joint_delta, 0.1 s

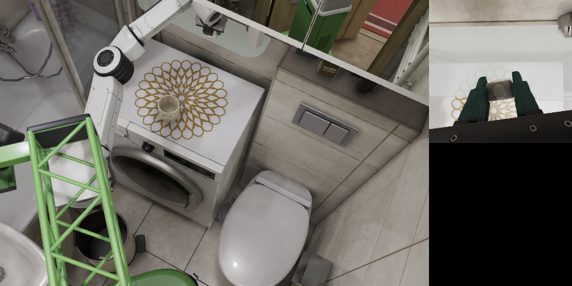R joints 18 95 69 55 -66 -90 144, 816 -513 1155, 36 -24 -90, -56 -83 0, 35. Torso joints 417. Camera -109 -149 2324, 39 -18 -90, -30 -95 6

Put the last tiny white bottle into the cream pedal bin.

R490506495522495487489490
